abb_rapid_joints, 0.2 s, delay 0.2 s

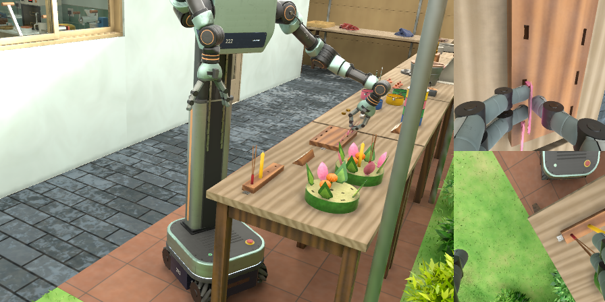R joints -32 147 125 -59 33 126, 401 -326 323, 0 0 -100, 0 100 0, 126, tips 0 -75 146, 12 74 147, -12 74 147. L joints 3 51 57 54 -98 -1, 272 600 82, -40 -18 -90, -81 -40 44, 0, tips 0 10 145, 12 -7 146, -12 -7 147. Torso joints 832. Base. Camera 1716 -1123 763, -77 52 -37, 54 84 6
T_ROB_R: MoveAbsJ [-31.8,146.7,125.4,-59.3,32.7,125.8], vmax, fine, tool0;
T_ROB_R: g_MoveTo 126.1;
T_ROB_R: Set_thumb [0.0,-74.9,145.6];
T_ROB_R: Set_index [11.5,73.6,146.7];
T_ROB_R: Set_middle [-11.5,73.6,146.7];
T_ROB_L: MoveAbsJ [3.1,51.3,56.7,53.8,-98.4,-0.6], vmax, fine, tool0;
T_ROB_L: g_MoveTo 0.0;
T_ROB_L: Set_thumb [0.0,9.7,144.9];
T_ROB_L: Set_index [11.5,-6.9,146.2];
T_ROB_L: Set_middle [-11.5,-6.6,146.5];
Set_torso [832.0];
Set_base [0.0,0.0,0.0];

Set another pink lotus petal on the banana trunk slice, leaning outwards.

T_ROB_L: MoveAbsJ [9.5,51.8,62.3,53.8,-100.8,13.3], vmax, fine, tool0;
T_ROB_L: Set_thumb [0.0,5.4,143.1];
T_ROB_L: Set_index [11.5,-3.7,144.9];
T_ROB_L: Set_middle [-11.5,-3.5,144.9];
Set_base [0.1,0.0,0.0];
